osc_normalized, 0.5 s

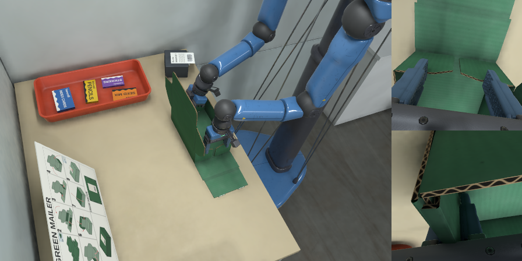R 459 -75 803, 35 4 -94, -12 99 0, 14. L 423 176 871, 0 0 -100, 100 9 0, 78. Base. Camera 825 851 1996, -25 -55 -80, -95 30 8

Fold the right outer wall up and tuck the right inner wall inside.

[0.003, 0.002, -0.004, -0.010, -0.006, 0.005, 0.28, 0.000, 0.000, 0.000, 0.000, 0.000, 0.000, -0.68, 0.000, 0.000, 0.000]
